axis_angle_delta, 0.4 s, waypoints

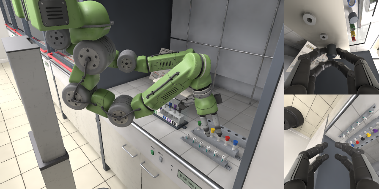R 375 -491 259, 25 -24 -94, 71 71 1, 17, tips 19 -17 147, 18 16 147, -18 16 146, -18 -16 146. L 636 -24 228, 25 62 -74, -93 37 -1, 19, tips 19 17 146, 18 -18 146, -18 -5 141, -18 5 141. Base. Camera -159 -802 695, 52 72 -46, 81 -59 -1

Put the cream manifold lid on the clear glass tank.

right position: 0.0 0.0 0.0; rotation: -0.93 -0.36 -0.01 0.1; gripper: 1.7; thumb: 0.0 0.0 -0.1; index: 0.0 0.0 0.0; middle: 0.0 0.0 0.0; ring: 0.0 0.0 0.0
left position: -5.6 -0.5 -0.3; rotation: 0.24 0.26 0.93 1.7; gripper: 0.4; thumb: 0.0 -2.7 -1.3; index: 0.2 3.8 -2.2; middle: 0.0 2.2 -1.3; ring: 0.0 -2.2 -1.3
base: 0.0 0.0 0.0
